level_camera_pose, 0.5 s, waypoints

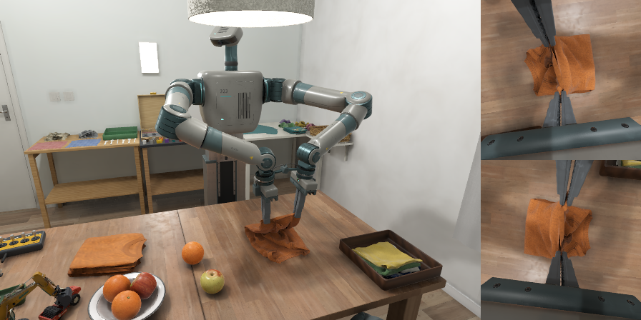R 102 582 1013, 6 99 9, 29 7 -95, 4. L 230 582 1060, -10 99 4, -29 -7 95, 4. Base. Camera 712, 0 32 95, 100 0 0
R525645503506599509529507405004 L558645515490599504471493595004 B500500500

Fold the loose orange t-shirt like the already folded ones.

R528655495505599512529510405000 L560655506489599506471491595006
